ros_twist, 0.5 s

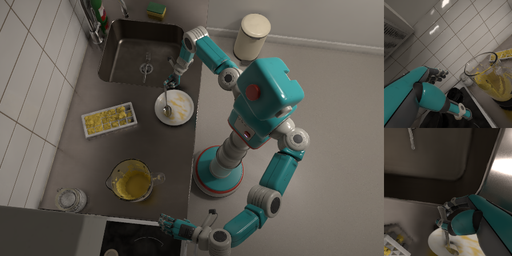R 133 -437 26, 95 -6 -30, -29 10 -95, 11, tips 11 21 82, 17 42 83, 5 40 82, -6 27 39, -14 28 35. L 485 87 333, 10 -51 -86, -60 65 -46, 63, tips 10 8 81, 14 -69 82, 3 -70 83, -8 -70 80, -19 -69 68. Camera 484 107 1153, -26 -24 -94, -77 63 5

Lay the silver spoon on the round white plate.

right_twist: {linear: {x: 0.000, y: 0.000, z: 0.000}, angular: {x: 0.00, y: 0.00, z: 0.00}}
right_gripper: {position: 0.018}
right_thumb: {thumb_x: -0.002, thumb_y: -0.006, thumb_z: -0.001}
right_index: {index_x: -0.002, index_y: 0.002, index_z: -0.002}
right_middle: {middle_x: -0.002, middle_y: 0.009, middle_z: 0.000}
right_ring: {ring_x: 0.000, ring_y: -0.003, ring_z: 0.008}
right_little: {little_x: 0.002, little_y: -0.004, little_z: 0.007}
left_twist: {linear: {x: 0.000, y: 0.000, z: 0.000}, angular: {x: 0.00, y: 0.00, z: 0.00}}
left_gripper: {position: 0.063}
left_thumb: {thumb_x: 0.000, thumb_y: 0.000, thumb_z: 0.000}
left_index: {index_x: 0.000, index_y: 0.000, index_z: 0.000}
left_middle: {middle_x: 0.000, middle_y: 0.000, middle_z: 0.000}
left_ring: {ring_x: 0.000, ring_y: 0.000, ring_z: 0.000}
left_little: {little_x: 0.000, little_y: 0.000, little_z: 0.000}
